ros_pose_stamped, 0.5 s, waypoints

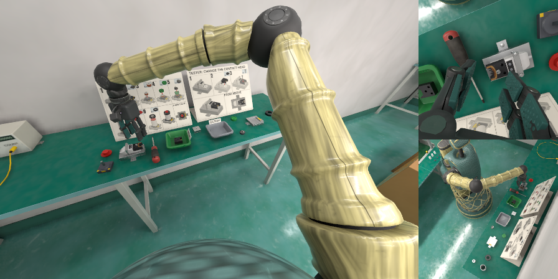R 637 259 120, 1 1 -100, 35 94 1, 48. Head -6 41. Camera 134 -9 496, 75 -8 -66, -10 -99 0
pose: {position: {x: 0.6366, y: 0.2585, z: 0.1195}, orientation: {x: 0.178, y: 0.984, z: 0.004, w: 0.002}}
gripper: {position: 0.0482}
head: {pan: -0.105, tilt: 0.717}

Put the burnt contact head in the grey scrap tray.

pose: {position: {x: 0.6431, y: 0.2722, z: 0.1126}, orientation: {x: 0.586, y: 0.810, z: -0.001, w: 0.003}}
head: {pan: -0.102, tilt: 0.716}
